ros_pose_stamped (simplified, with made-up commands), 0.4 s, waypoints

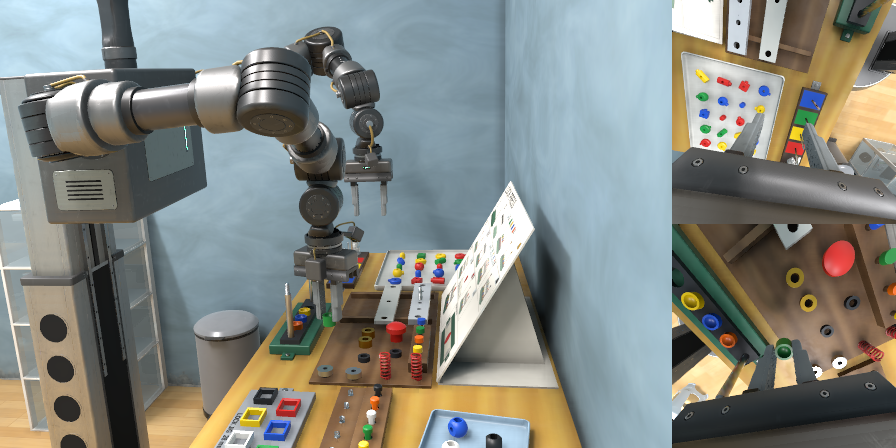R 460 -113 75, 0 1 -100, 94 -34 0, 23. L 493 277 182, 0 0 -100, -100 0 0, 54. Base. Camera 687 -1191 502, -18 96 -23, 98 17 -6
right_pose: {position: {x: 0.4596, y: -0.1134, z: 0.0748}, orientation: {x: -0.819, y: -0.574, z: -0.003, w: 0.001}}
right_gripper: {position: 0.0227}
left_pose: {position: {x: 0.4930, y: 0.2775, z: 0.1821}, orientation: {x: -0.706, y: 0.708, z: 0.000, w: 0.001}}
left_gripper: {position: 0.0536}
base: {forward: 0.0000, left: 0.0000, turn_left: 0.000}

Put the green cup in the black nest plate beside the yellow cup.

right_pose: {position: {x: 0.4083, y: -0.0089, z: 0.0719}, orientation: {x: -0.819, y: -0.574, z: 0.000, w: 0.002}}
right_gripper: {position: 0.0000}
left_pose: {position: {x: 0.4933, y: 0.2782, z: 0.1817}, orientation: {x: -0.706, y: 0.708, z: 0.000, w: 0.000}}
